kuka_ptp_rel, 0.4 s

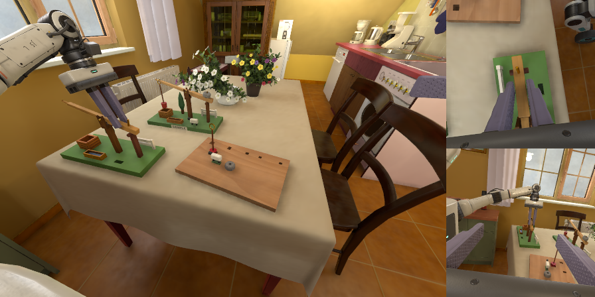R joints 48 35 2 113 -58 83 -21, 374 -113 355, -1 100 -7, 100 1 -1, 128. L joints 113 65 -96 49 -75 110 -93, 468 536 159, 3 -29 -96, -99 -12 0, 22. Torso joints 195. Base. Camera 150 34 419, 73 32 -60, 40 -92 0

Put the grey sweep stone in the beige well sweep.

R: PTP_REL {A1 -0.05, A2 0.01, A3 0.06, A4 0.02, A5 0.03, A6 0.01, A7 -0.01}
L: PTP_REL {A1 0.55, A2 -0.36, A3 0.13, A4 -0.53, A5 -0.22, A6 0.67, A7 -0.03}
L: GRIP(33.3)
